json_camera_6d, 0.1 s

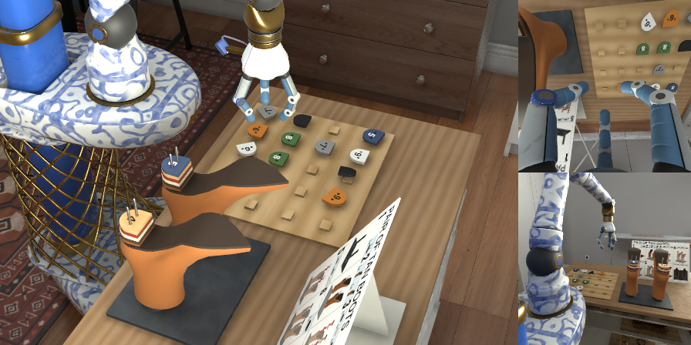R 14 -123 1390, 2 76 65, 84 -37 40, 54, tips 0 -35 146, 30 17 146, -30 18 147. Base. Camera 1100, -2 -75 -66
{"arm": {"position": [0.014, -0.123, 1.390], "rotation": [-0.542, -0.540, 0.644, 0.840, -0.369, 0.398], "gripper": 0.054, "thumb": [0.000, -0.035, 0.146], "index": [0.030, 0.017, 0.146], "middle": [-0.030, 0.018, 0.147]}, "base": [0.000, 0.000, 0.000]}

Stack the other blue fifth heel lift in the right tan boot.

{"arm": {"position": [0.066, -0.134, 1.430], "rotation": [-0.521, -0.548, 0.654, 0.853, -0.362, 0.377], "gripper": 0.053, "thumb": [0.000, -0.035, 0.146], "index": [0.030, 0.017, 0.146], "middle": [-0.030, 0.018, 0.147]}, "base": [0.000, 0.000, 0.000]}
